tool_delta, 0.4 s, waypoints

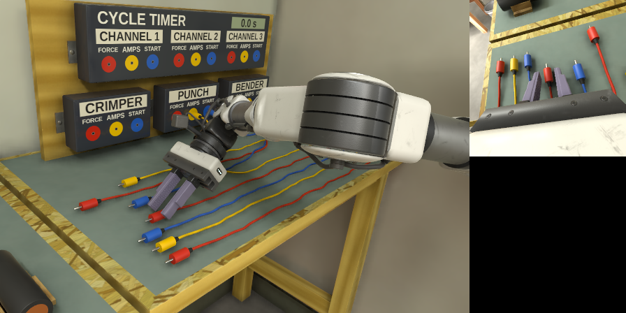R -97 354 604, -51 64 -58, -74 0 67, 28. Base. Camera 378, 4 38 93, 100 -9 0

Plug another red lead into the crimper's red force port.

R493500506500500500500
